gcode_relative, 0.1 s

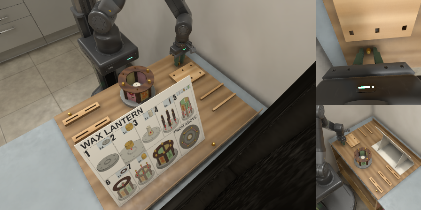R 402 235 26, 0 0 -100, 0 -100 0, 28. Base. Camera 944 -339 760, -44 35 -83, 61 79 1

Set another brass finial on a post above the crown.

G91 G1 X0.0 Y0.0 Z0.0 A0.0 B0.0 C0.0 S8.5
